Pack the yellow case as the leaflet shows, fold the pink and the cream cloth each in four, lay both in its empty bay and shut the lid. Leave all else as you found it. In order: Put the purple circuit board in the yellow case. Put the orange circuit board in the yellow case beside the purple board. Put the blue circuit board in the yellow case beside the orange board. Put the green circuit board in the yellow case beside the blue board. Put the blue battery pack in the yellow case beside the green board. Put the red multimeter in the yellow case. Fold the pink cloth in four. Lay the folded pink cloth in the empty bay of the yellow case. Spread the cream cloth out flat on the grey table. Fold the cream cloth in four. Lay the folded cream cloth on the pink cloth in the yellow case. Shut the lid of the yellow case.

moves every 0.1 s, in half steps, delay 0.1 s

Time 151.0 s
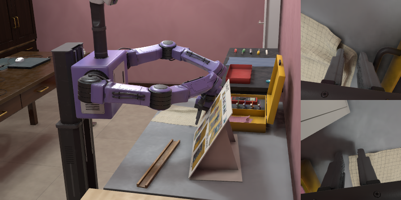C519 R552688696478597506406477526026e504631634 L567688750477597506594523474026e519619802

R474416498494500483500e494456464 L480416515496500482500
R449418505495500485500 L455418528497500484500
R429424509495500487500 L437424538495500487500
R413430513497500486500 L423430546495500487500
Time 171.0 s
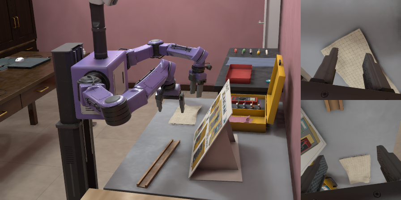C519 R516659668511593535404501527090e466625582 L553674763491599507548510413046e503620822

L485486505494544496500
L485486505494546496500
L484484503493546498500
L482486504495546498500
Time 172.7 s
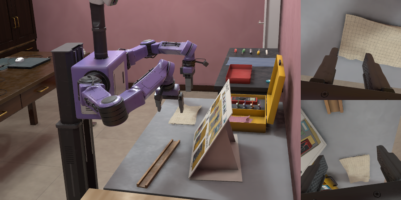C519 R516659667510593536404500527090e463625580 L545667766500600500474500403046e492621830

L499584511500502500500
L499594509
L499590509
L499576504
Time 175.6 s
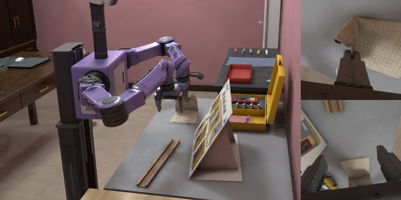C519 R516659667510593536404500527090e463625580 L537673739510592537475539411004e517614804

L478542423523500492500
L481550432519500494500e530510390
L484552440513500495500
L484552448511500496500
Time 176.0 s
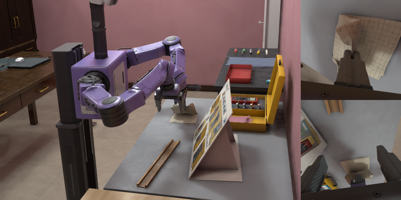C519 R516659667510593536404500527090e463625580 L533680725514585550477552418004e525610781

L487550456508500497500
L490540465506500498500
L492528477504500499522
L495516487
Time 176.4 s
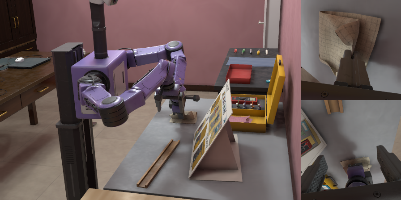C519 R516659667510593536404500527090e463625580 L531688718515582555478557421004e527614768

hold
hold
L499500498
L497500491496500501500
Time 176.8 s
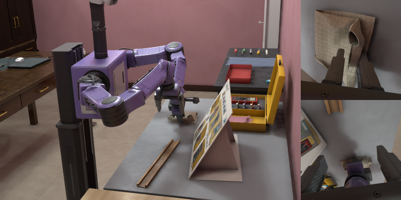C519 R516659667510593536404500527090e463625580 L531689717515582555478557421026e527615765

L493498479492500503500
L491488467489500504500
L491476461482500504500e501504502
L493454475477500506500e500494530
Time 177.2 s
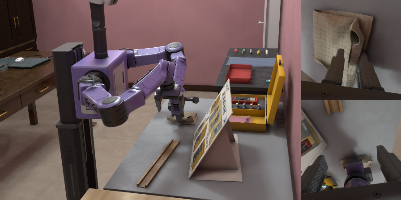C519 R516659667510593536404500527090e463625580 L530688713514585552477553419026e527615764

L499438498473500507522e497486566
L508434531467500509500e491492604
R499500503 L516442560463500510500e481506636
L522452581462500511500e466524660
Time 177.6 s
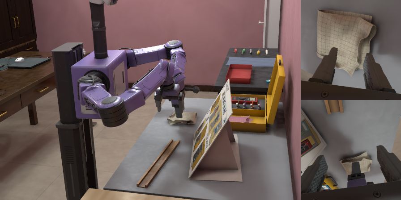C519 R516659667510593536404500527090e463625580 L530678713510593536475537411048e527614774

L526458595462500511500e448534668
L525462599462500511500e432540659
L524464595463500510500
L520472578469500508500
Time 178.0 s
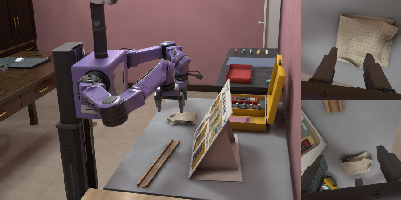C519 R516659667510593536404500527090e463625580 L534671729503599513473513405048e519619802

L515480556479500505500
L508490531
hold
L501498502
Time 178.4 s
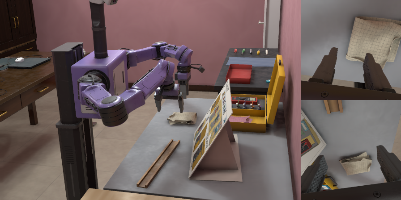C519 R516659667510593536404500527090e463625580 L537667739501600500473500404048e509622817

hold
hold
R502504518500500500460 L500504500494500502460
R505512539502500499460 L497510499489500504460
R509524575504500499460e560518534 L496518499481500506460
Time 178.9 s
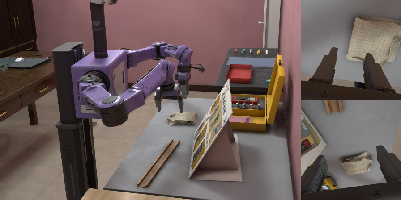C519 R516659668510593536404500527076e464625581 L537667739500600500473500404044e508622817

R512534604506500498477e578524547 L496524499475498507488
R515540624506500500500e595528567 L496528499469498508500
R515542630508500497500e591526575 L494530500465500508500
R514544633508500497500e589530586 L491530499465500508500
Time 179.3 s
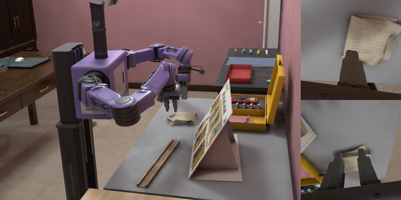C519 R518664683511592538404500527027e476628588 L536671738496599486474486405000e504626822

R514542635508500497500e583528594 L491528499465500510500
R514544635508500497500e574534599 L491530499465500510500
R516544632508500497500e564532601 L493530498465500510500
R514546620508500497500e550536597 L493532498469498508500
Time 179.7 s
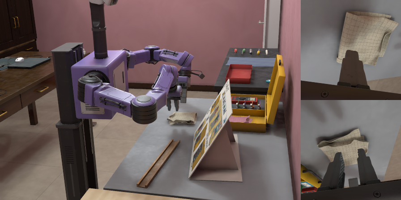C519 R521672706511590542404500526027e491633604 L535676738490594466475465410000e495630828

R510550604 L492536496473498507500
R508554573 L491546492480500505500
R505558545504500499500 L490554489488500502500
R503554520e498538518 L492552490
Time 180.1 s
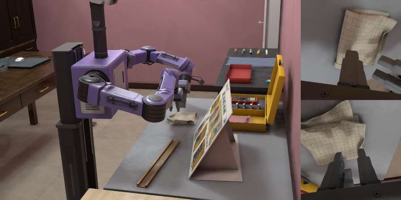C519 R523680725512589544403500526027e499638619 L533683738486586451477449417000e490631831

R500546506 L496542493
R500534500 L497530497
R499522498 L499520498
R497514492
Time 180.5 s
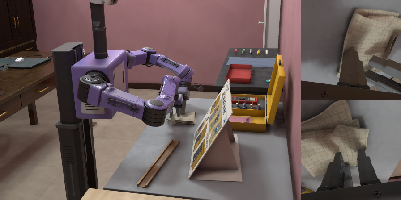C519 R524688728512588545403500526027e498644621 L532691736486585449478447418000e490633831

R495506487
R493502473
R489500462
R486500454e479502457
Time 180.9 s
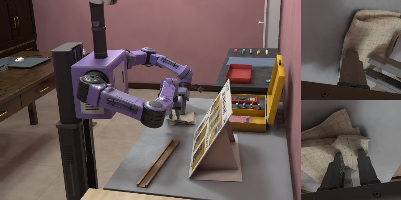C519 R523690726512588545403500526027e497644619 L532691736486585448478447418000e490633831

R485500450e476502453
R485502450e474502454
R485502450e474496454
R483502451e472496455
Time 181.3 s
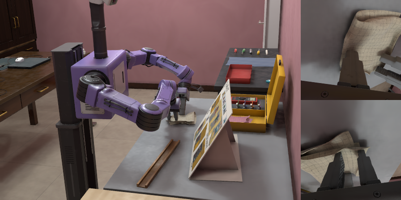C519 R520690717512588546404500526027e493644611 L532691736486585448478447418000e490633831

R485502450e469496453
R485500450e465500455
R485498450
R486488454
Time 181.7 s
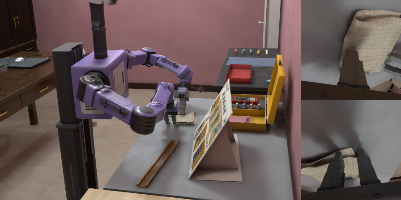C519 R517690709512588546403500526027e488644603 L532691736486585448478447418000e490633831

R492474458 L499506498
R499452460 L500498500506500500500
R503434459498500501540e481462469 L501484502510500499500
R504424444496500501540e473456465 L503462503518500496500
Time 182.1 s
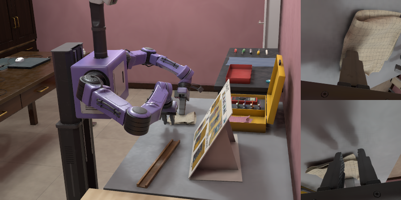C519 R515686701512588546404500526027e483641596 L532691736486585449478447418000e490633831

R502424425492500503540e462454456 L506442504525500493540
R502426408491500503524 L506434500533500491540
R503428398491500503500 L508438497537500490540e548492469
R504428393491500503500 L509442495540500488515e557488462
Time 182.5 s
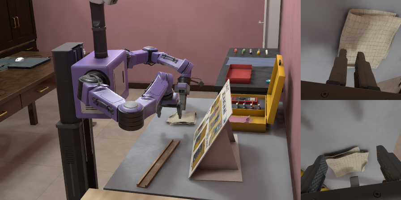C519 R516673689512590542404500526090e477633589 L533683737489591461476459412033e494631829

R501432398491500503500 L509446495541500490500
R501444417492500503500 L510446492541500490500
R500460439494500502500 L510450492538500489500
R501478466 L509460495533500491500
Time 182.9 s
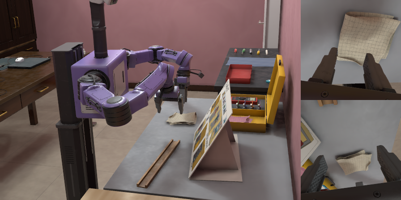C519 R516661672511592538404500527090e465625581 L534673736495599484474483405048e504628821

L505472496523500492500
R501498497498500501500 L504484499513500495500
R500500500
hold
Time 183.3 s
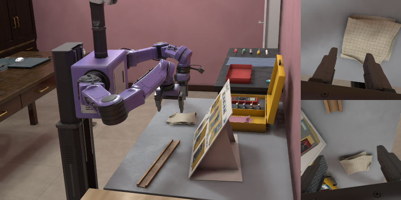C519 R516659667510593537404500527090e463623580 L536667735500600499474499403048e510622815

hold
L498514501
L498530501
L498560501
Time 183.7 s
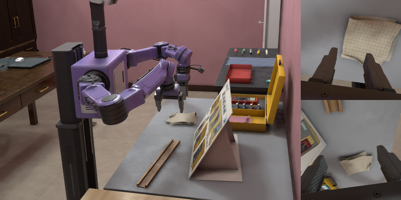C519 R516659667510593536404500527090e463623580 L536668735500600500474500403048e511622815

L498584501e496546501
Re503504501 L498594501
L498590501
L498576501500500500500
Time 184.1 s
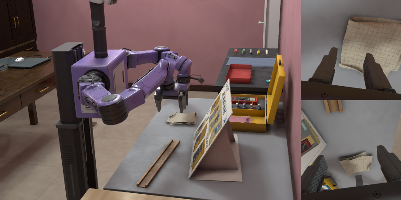C519 R516659667510593536404500527090e463623580 L535682735500600500474500403048e510629815

L498560501
L500540500
L500524500
L500512500
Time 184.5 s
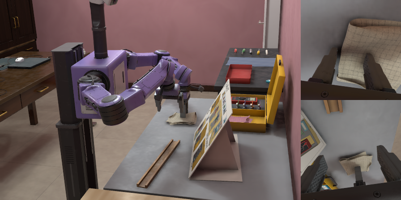C519 R516659667510593536404500527090e463624580 L535692735500600500474500404048e509634815

hold
hold
L500506500500500500460
L500506500500500500460
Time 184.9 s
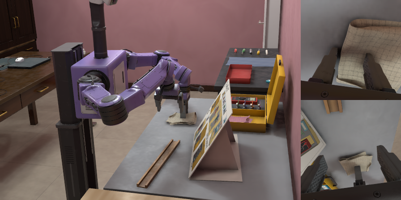C519 R516659668510593536404500527090e463624580 L535692735500600500474500403048e509635815

L501506502502500499463
hold
hold
hold
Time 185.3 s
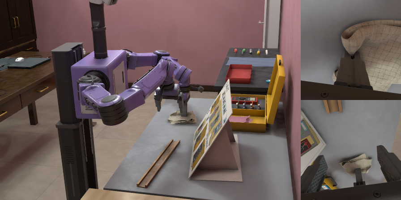C519 R516659667510593536404500527090e463624580 L535692735501600500474500404004e509635815

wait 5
L500494500501498502500
L501480497501494502500
L501454491500486500500
L502430487500480500500
L507410485499474498500
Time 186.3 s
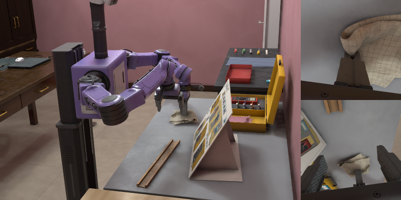C519 R516659668510593536404500527090e463624580 L536689735500600500477500403004e510633814

L514402485499468498500e515450488
L524394483499464496500e515450482
L530390483498460494500
L538394481496458493500
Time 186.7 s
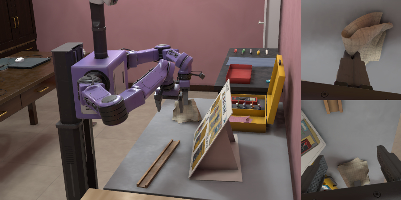C519 R516659668510593536404500527090e463624580 L537673732501600499495499400004e512624812

L543404479495456491500
L551422476495456491500
L560438473492456490500
L569458468492456490500e519480464
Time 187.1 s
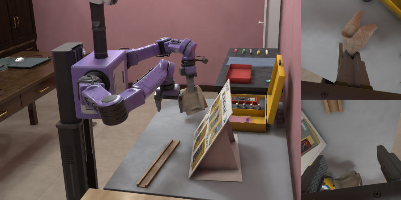C519 R516659668510593536404500527090e463624580 L545656728506600498520497402004e515614808

L575472466490456491500e522488459
L576482463490456491500e523494456
L578486463490456489500e521494457
L580490462490456489500e521496455
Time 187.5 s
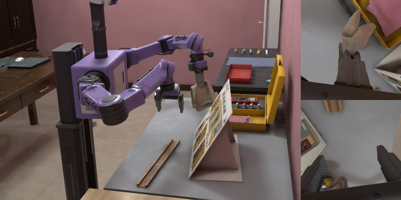C519 R516659667510593536404500527090e463624580 L557650722512599495545490411004e518611801

L583492463490456489500e520498453
L587496464489456487500
L591500463487458487500
L595508461485458488500
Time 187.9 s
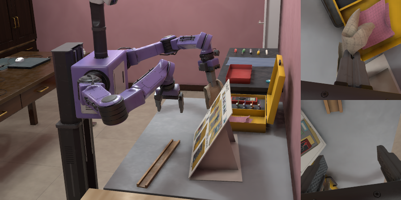C519 R516659667510593536404500527090e463624580 L571648716519598494566482427004e522610792

L601514461485458486500e519516438
L607522461485458486500e517520433
L612528462482460485500e519526426
L612530462482460485500e512524424
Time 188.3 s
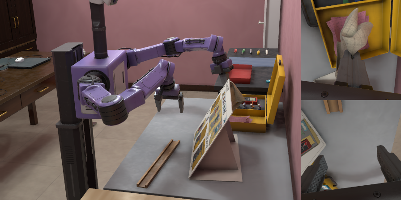C519 R516659667510593536404500527090e463624580 L588649709528596492581472448004e525611781

L609528465482462485500e509522416
L588524472485470488500
L563518481490478491500
L536510488
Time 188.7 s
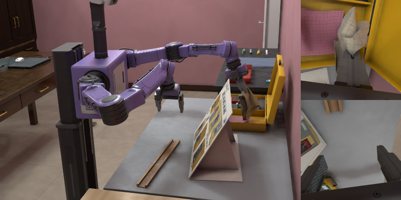C519 R516659667510593536404500527090e463624580 L607654703536593489588462470004e527615766

hold
L504502501499498498500
L500502500
hold
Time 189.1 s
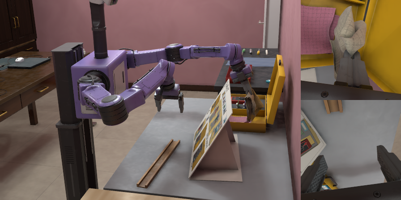C519 R516659667510593536404500527090e463624580 L611655701539591490588460476004e527615762

hold
L500500500
hold
hold
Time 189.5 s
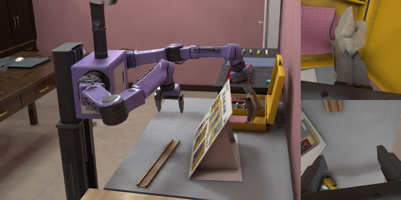C519 R516659667510593536404500527090e463624580 L611656701539591490588459476004e527615762

hold
hold
hold
L496508501499500498500
L491522503499500496500
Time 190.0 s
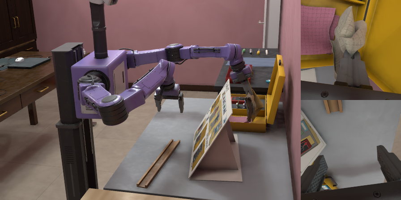C519 R516659667510593536404500527090e463624580 L611656701539591490588459476004e527616762

L479542507498500494500
L469558508496500495500e501526563
L460568512498500494500e498530568
L451570512499500496500e499530559
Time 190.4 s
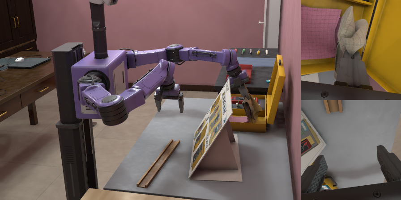C519 R516659667510593536404500527090e463624580 L607663702542590489587456476004e527618769

L446566514
L442566516
L442560516499500503500
L444556515499500504500
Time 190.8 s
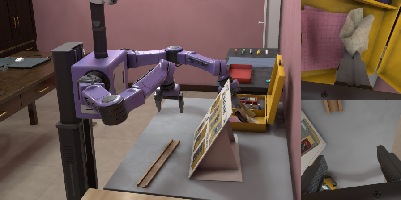C519 R516659667510593536404500527090e463624580 L598675705544589488586455476004e527622779

L446550514502500506500e494514532
L450546513503500508500e494514525
L457536510503500508500e496512518
L471524508502500506523e494508515
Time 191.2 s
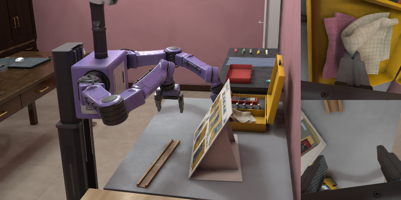C519 R516659667510593536404500527090e463624580 L589683707541591489587458476004e525624785

L482512504
hold
L498502501
L500498500501500502500
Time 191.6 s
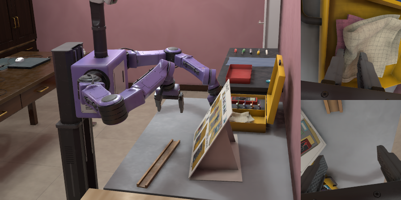C519 R516659667510593536404500527090e463623580 L586686708539591489588459476027e525625787

L492488503501500510500
L485472505503500516500
L485450505505500520500
L491430503505498520540e503468484
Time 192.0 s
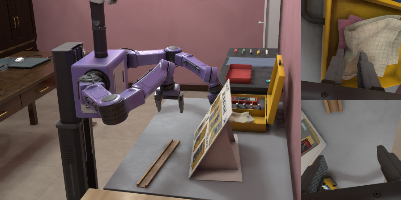C519 R516659668510593536404500527090e463623580 L584683708534594490590465475027e525624787

L500416500503496514540e502464482
L507410502501492508540e501464485
L513406502496488501525
L516410503495486498500
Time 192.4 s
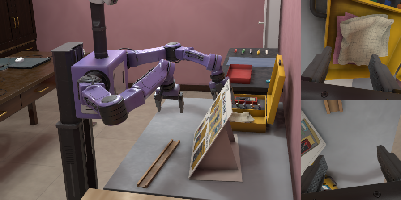C519 R516659667510593536404500527090e463624580 L585669709527596493593472478081e525618784

L513426502496488495500
L510446503497492497500
L505470502
L503488501499498498500
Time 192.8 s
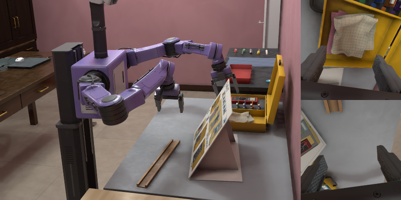C519 R516659667510593536404500527090e463624580 L587657709529595492594470484084e525612784

hold
L500500500
hold
hold
L503492503496496499500
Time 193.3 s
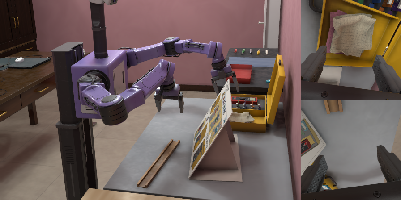C519 R516659667510593536404500527090e463624580 L587656709530595492594469485084e525611784

L508482504490490497500
L515466507483482493500e494502521
L520454510476476491500
L526448514471472491500
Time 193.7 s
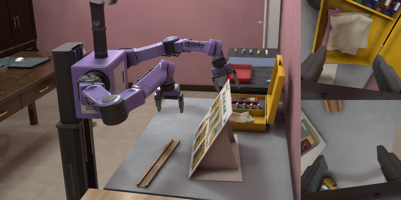C519 R516659667510593536404500527090e463624580 L589652710533594488594466494084e524610785

L530446515469470490500
L536448513466468488500
L542454511466468488500
L551460512469468490500
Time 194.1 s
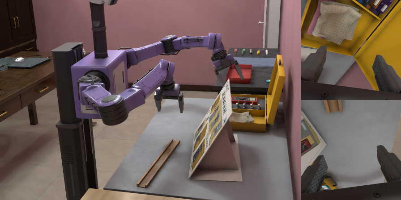C519 R516659667510593536404500527090e463624580 L594643712542588477591462518084e522610791

L556462510469468490500
L559464512468468488500e500508506
L561466511468468488500e498512507
L559468512468468488500e503512501
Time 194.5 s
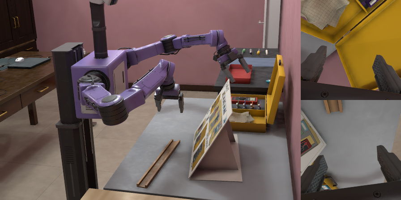C519 R516659667510593536404500527090e463624580 L604636714552580470582462542084e522609793

L561468511468468488500
L561466511466470488500
L561466513466470488500
R500500500 L560466513468468488500
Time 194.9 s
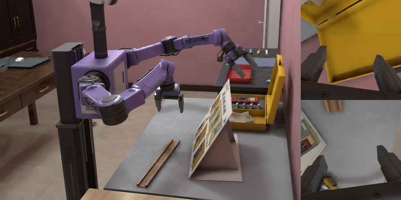C519 R516659667510593536404500527090e463624580 L614631716563570467570468564084e522611792

L560466513468468488500
L560466513468468488500
L560464513468468488500
L560464513468468488500e509504476
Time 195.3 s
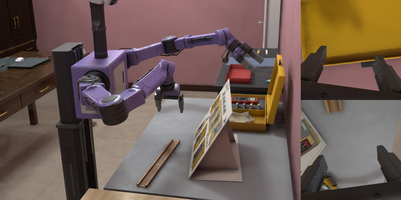C519 R516659667510593536404500527090e463624580 L625625718574559467554477581084e523611791

L560464515469468490500
L558468516469470490500
L556468515469470490500
L544474512475476489500
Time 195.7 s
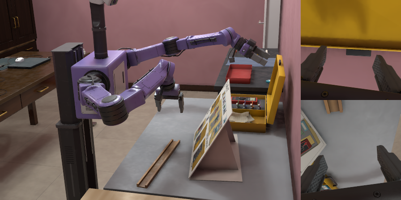C519 R516659667510593536404500527090e463624580 L635619721583549472537491593084e524611786

L532480508482482491500
L519488506490490495500
hold
hold
